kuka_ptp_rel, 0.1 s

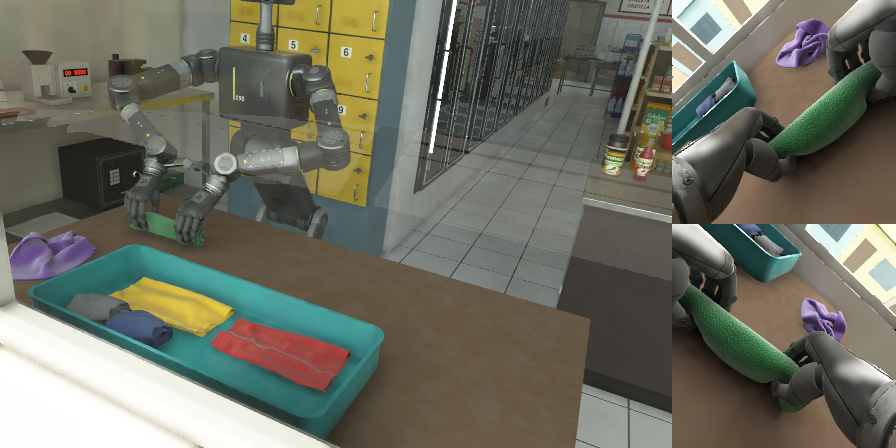R joints 76 21 -107 89 31 -53 88, 531 -19 823, 5 8 -99, 99 15 7, 22, tips 17 27 124, 21 64 125, 4 65 125, -13 62 122, -27 62 109. L joints 60 40 -85 97 28 -53 67, 526 130 822, 6 -8 -99, -99 14 -7, 21, tips 16 -29 124, 21 -66 125, 4 -66 125, -13 -63 122, -28 -64 109. Torso joints 332. Base. Camera 1587 1092 1463, -83 -40 -38, -46 88 9

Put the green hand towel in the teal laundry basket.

R: GRIP(19.4)
R: SET_thumb({thumb_x -0.2, thumb_y -2.1, thumb_z 0.5})
L: PTP_REL {A1 0.05, A2 -0.08, A3 0.02, A4 -0.05, A5 0.05, A6 -0.05, A7 -0.03}
L: GRIP(21.4)
L: SET_thumb({thumb_x -0.4, thumb_y 1.9, thumb_z 0.3})
L: SET_little({little_x 0.0, little_y 1.1, little_z 0.0})
